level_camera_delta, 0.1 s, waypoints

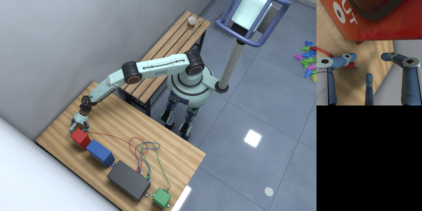R -527 1512 601, -49 72 -50, -86 -50 12, 64, tips 0 -40 142, 34 20 142, -34 20 142. Base. Camera 1551, 1 89 46, 100 -2 0

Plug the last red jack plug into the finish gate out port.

R499508502500501499499i500500500m500500500 B500500500
